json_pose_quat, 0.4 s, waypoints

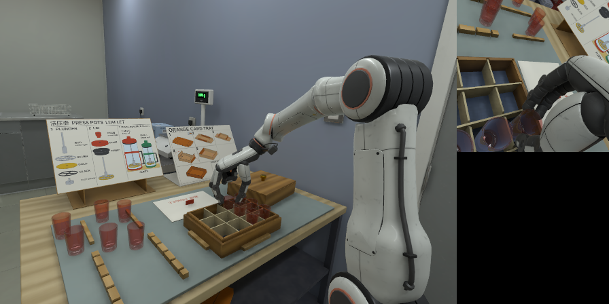R 552 -127 934, -1 1 -100, 72 69 0, 35, tips 22 39 176, 34 95 178, 9 94 178, -14 60 80, -31 60 73. Base. Camera 4 405 1278, 71 -66 -23, -67 -74 6
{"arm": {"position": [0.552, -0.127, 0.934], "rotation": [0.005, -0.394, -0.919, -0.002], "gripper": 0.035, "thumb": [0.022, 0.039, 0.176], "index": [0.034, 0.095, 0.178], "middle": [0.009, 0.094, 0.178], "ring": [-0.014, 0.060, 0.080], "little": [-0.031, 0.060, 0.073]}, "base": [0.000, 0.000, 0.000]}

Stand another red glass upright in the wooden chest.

{"arm": {"position": [0.551, -0.127, 0.932], "rotation": [0.004, -0.394, -0.919, -0.002], "gripper": 0.020, "thumb": [0.023, 0.048, 0.174], "index": [0.033, 0.089, 0.177], "middle": [0.009, 0.090, 0.176], "ring": [-0.015, 0.061, 0.080]}}
